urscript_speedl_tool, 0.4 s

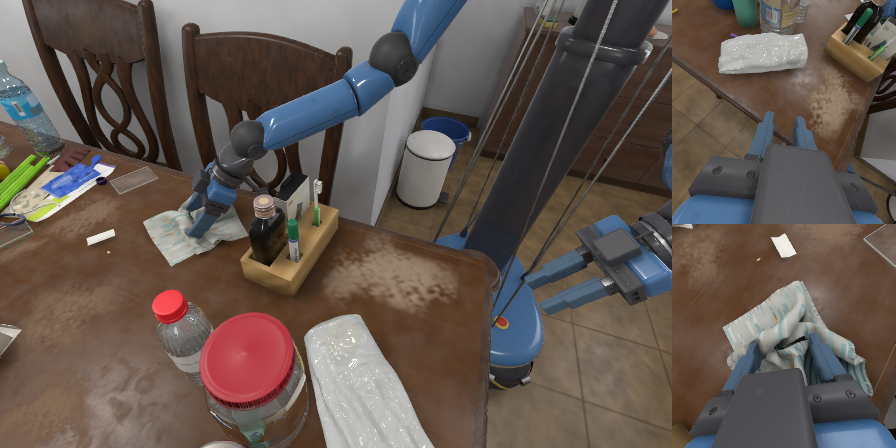R -286 535 519, -61 76 -21, -33 0 94, 70. L 298 391 255, -72 69 -8, -12 -1 99, 30. Base. Camera 558, 2 72 69, 100 -3 0

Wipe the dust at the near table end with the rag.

speedl(in_tool([0.001, 0.000, 0.000, 0.00, 0.00, 0.00]), a=5) # right
rq_move(120) # right
speedl(in_tool([0.000, 0.000, 0.000, 0.00, 0.00, 0.00]), a=5) # left
rq_move(175) # left
set_base([0.000, 0.000, 0.000])
